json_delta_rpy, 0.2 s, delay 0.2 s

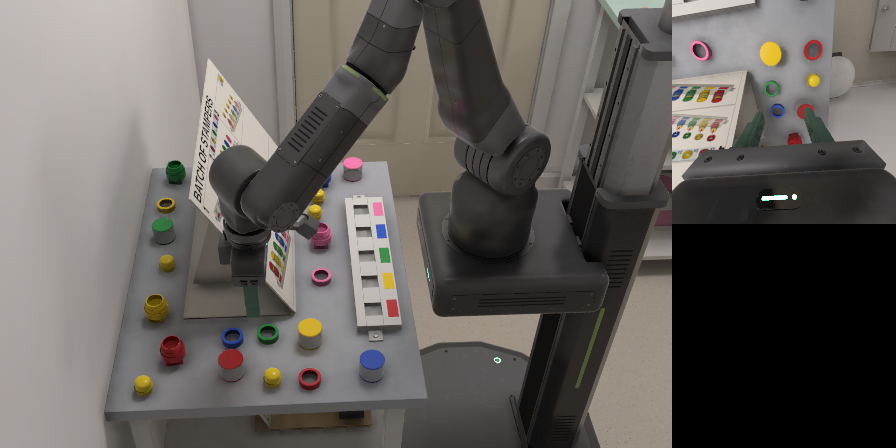R 469 199 134, 0 -1 -100, 3 100 -1, 58. Base. Camera 385 1047 1013, -4 -75 -66, -100 5 0

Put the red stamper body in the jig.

{"arm": {"position": {"x": 44.9, "y": 1.0, "z": -15.9}, "rotation": {"roll": 0.1, "pitch": -0.2, "yaw": 1.0}}}
